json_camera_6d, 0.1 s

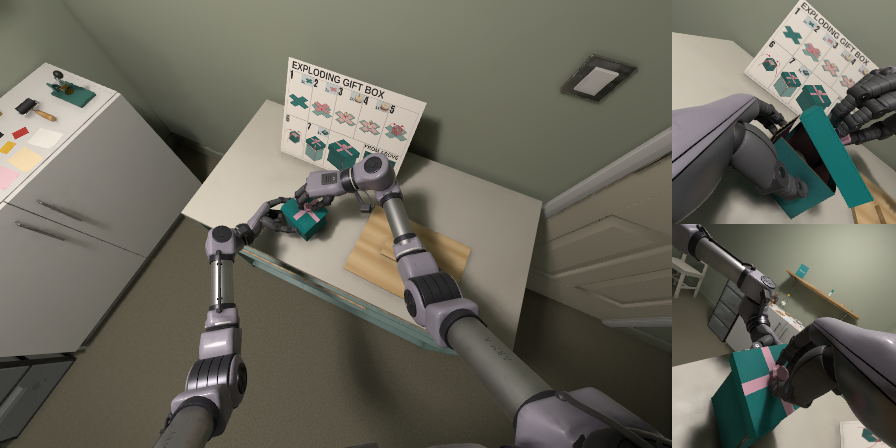R -78 -51 755, -43 40 81, -90 -16 -40, 17, tips 16 30 124, 22 64 125, 5 61 125, -12 43 56, -28 40 51. L -131 -24 814, 94 6 35, 12 88 -46, 79, tips 15 0 125, 25 -94 125, 5 -94 125, -11 -40 66, -27 -37 60. Base. Head -10 68. Camera 804, 0 -38 -93
{"right": {"position": [-0.078, -0.051, 0.755], "rotation": [0.033, 0.901, -0.432, -0.900, -0.162, -0.405], "gripper": 0.017, "thumb": [0.016, 0.030, 0.124], "index": [0.022, 0.064, 0.125], "middle": [0.005, 0.061, 0.125], "ring": [-0.012, 0.043, 0.056], "little": [-0.028, 0.040, 0.051]}, "left": {"position": [-0.131, -0.024, 0.814], "rotation": [0.334, -0.470, -0.817, 0.119, 0.881, -0.458], "gripper": 0.079, "thumb": [0.015, 0.000, 0.125], "index": [0.025, -0.094, 0.125], "middle": [0.005, -0.094, 0.125], "ring": [-0.011, -0.040, 0.066], "little": [-0.027, -0.037, 0.060]}, "base": [0.000, 0.000, 0.000], "head": [-0.175, 1.186]}

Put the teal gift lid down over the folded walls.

{"right": {"position": [-0.079, -0.052, 0.756], "rotation": [0.032, 0.902, -0.431, -0.899, -0.163, -0.407], "gripper": 0.002, "thumb": [0.016, 0.045, 0.119], "index": [0.021, 0.055, 0.122], "middle": [0.005, 0.055, 0.122], "ring": [-0.012, 0.043, 0.056], "little": [-0.028, 0.040, 0.051]}, "left": {"position": [-0.130, -0.023, 0.814], "rotation": [0.333, -0.470, -0.817, 0.118, 0.881, -0.458], "gripper": 0.078, "thumb": [0.015, 0.000, 0.124], "index": [0.025, -0.094, 0.125], "middle": [0.005, -0.094, 0.125], "ring": [-0.011, -0.040, 0.066], "little": [-0.027, -0.038, 0.060]}, "base": [0.000, 0.000, 0.000], "head": [-0.174, 1.185]}
